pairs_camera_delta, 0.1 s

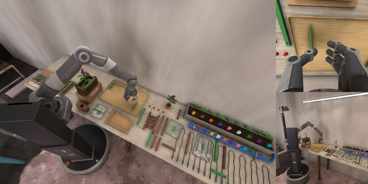R -72 65 1234, -9 57 82, -88 -42 20, 27, tips 0 -27 176, 30 25 178, 0 24 178, -30 25 178. Base. Camera 1139, 6 -58 -81

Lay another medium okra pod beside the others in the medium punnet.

position x=+30 y=+34 z=-7 rotation rx=-0.3 ry=+0.9 rz=-0.5 grip=+1 thumb thumb_x=+0 thumb_y=+1 thumb_z=+0 index index_x=+0 index_y=+0 index_z=+0 middle middle_x=+0 middle_y=+0 middle_z=+0 ring ring_x=+0 ring_y=+0 ring_z=+0 | base forward=+0 left=+0 turn_left=+0.0
